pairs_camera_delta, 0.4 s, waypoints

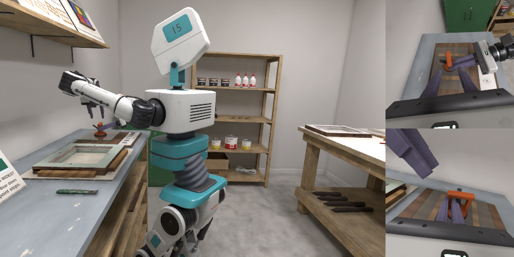R -595 1 1478, -92 36 -14, -22 -21 95, 10. L -583 -77 1401, -17 61 77, 97 -1 23, 52. Base. Camera 412, 4 -98 -21

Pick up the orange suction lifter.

R: position x=+1 y=+2 z=+1 rotation rx=+0.1 ry=+0.1 rz=-0.1 grip=+15 | L: position x=+0 y=+0 z=+0 | base forward=+0 left=+0 turn_left=+0.0
